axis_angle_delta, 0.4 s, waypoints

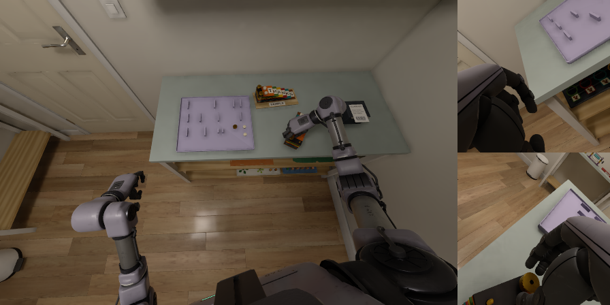R 460 -433 80, 0 0 -100, 9 100 0, 31, tips 15 23 124, 22 69 125, 5 69 125, -11 40 66, -27 38 59. L 409 299 146, 0 0 -100, -99 15 0, 15, tips 15 -25 109, 23 -67 109, 5 -43 74, -11 -40 66, -27 -38 59. Base. Head -17 69. Camera 213 -16 784, 34 -11 -93, -29 -96 0

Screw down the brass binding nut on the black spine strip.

right position: 0.2 -0.1 0.0; rotation: -0.73 0.34 -0.60 0.7; gripper: 2.5; thumb: 0.0 0.4 0.0; index: 0.0 -0.5 0.0; middle: 0.0 -0.4 0.0; ring: 0.0 0.0 0.0; little: 0.0 0.0 0.0
left position: 0.0 0.0 0.0; gripper: 1.5; thumb: 0.0 0.0 0.0; index: 0.1 0.0 0.0; middle: 0.0 0.0 0.0; ring: 0.0 0.0 0.0; little: 0.0 0.0 0.0
base: 0.0 0.0 0.0
head: 0.1 0.0
